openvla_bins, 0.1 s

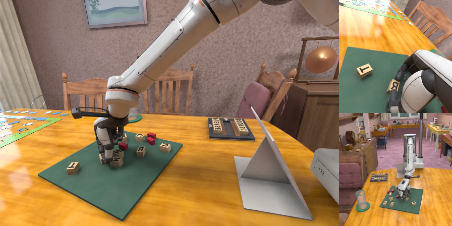R -239 159 603, -10 96 25, -54 -26 80, 16, tips 24 40 155, 25 92 157, 9 62 106, -14 57 94, -30 55 85. Base. Camera 376, -4 -94 -35

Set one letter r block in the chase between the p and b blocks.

128 128 127 128 128 128 2 128 131 127 128 127 126 128 128 126 128 128 126 128 128 127 128 128 128
